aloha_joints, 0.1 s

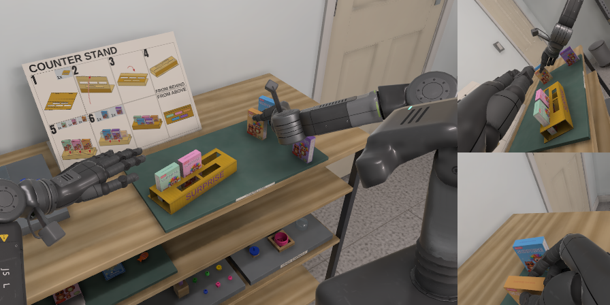R joints 127 13 -128 81 -131 64 -4, 754 -95 86, 78 33 -53, 39 -92 0, 6, tips 15 32 125, 15 63 126, 6 43 74, -10 40 66, -21 39 60. L joints 62 74 -20 90 -51 76 133, 496 357 149, 23 -43 -87, -41 77 -48, 30, tips 55 -104 75, 27 -143 97, 4 -153 102, -17 -141 102, -39 -121 88. Torso joints 153. Base. Camera -110 377 697, 73 -32 -60, -40 -92 0
[1.074, 1.293, -0.345, 1.576, -0.892, 1.323, 2.316, 0.31, 0.055, -0.104, 0.075, 0.027, -0.143, 0.097, 0.004, -0.153, 0.102, -0.017, -0.141, 0.102, -0.039, -0.121, 0.088, 2.208, 0.224, -2.226, 1.409, -2.291, 1.123, -0.077, 0.06, 0.015, 0.032, 0.125, 0.015, 0.063, 0.126, 0.006, 0.043, 0.074, -0.010, 0.040, 0.066, -0.021, 0.039, 0.060, 0.153, 0.000, 0.000, 0.000]

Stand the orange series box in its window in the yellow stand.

[1.073, 1.293, -0.345, 1.576, -0.891, 1.323, 2.316, 0.31, 0.055, -0.104, 0.075, 0.027, -0.143, 0.097, 0.004, -0.153, 0.102, -0.017, -0.145, 0.097, -0.040, -0.123, 0.085, 2.208, 0.224, -2.226, 1.409, -2.291, 1.123, -0.076, 0.00, 0.016, 0.041, 0.122, 0.016, 0.055, 0.123, 0.006, 0.043, 0.071, -0.010, 0.040, 0.063, -0.021, 0.039, 0.058, 0.153, 0.000, 0.000, 0.000]
